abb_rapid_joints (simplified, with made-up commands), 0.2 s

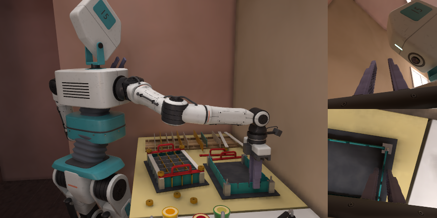R joints 105 124 -107 71 -97 83 6, 74 -754 865, 0 0 -100, -83 -55 0, 20. L joints 14 11 -31 139 -49 32 -52, 233 -27 1330, -14 -65 74, -92 36 14, 30. Torso joints 382. Base. Camera -838 -883 1347, 85 48 -21, 48 -87 -3
T_ROB_R: MoveAbsJ [105.1,123.6,-106.8,71.2,-96.6,83.2,5.8], v10, fine, tool0;
T_ROB_R: g_MoveTo 19.6;
T_ROB_L: MoveAbsJ [13.5,11.3,-31.4,139.1,-48.5,32.4,-52.1], v10, fine, tool0;
T_ROB_L: g_MoveTo 30.1;
Set_torso [382.2];
Set_base [0.0,0.0,0.0];

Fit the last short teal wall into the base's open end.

T_ROB_R: MoveAbsJ [102.5,123.8,-102.4,73.7,-96.1,86.0,6.0], v150, fine, tool0;
